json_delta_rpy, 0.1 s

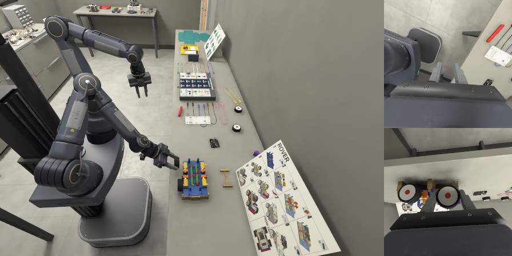R 467 -46 73, 71 -1 -70, 2 100 0, 56. L 289 275 272, 0 0 -100, 95 32 0, 30. Base. Camera 488 -560 853, 7 70 -71, 100 -6 4

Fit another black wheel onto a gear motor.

{"right": {"position": {"x": 2.5, "y": 0.3, "z": -4.0}, "grip": 0.42}, "left": {"position": {"x": 0.2, "y": 0.3, "z": -0.2}}}
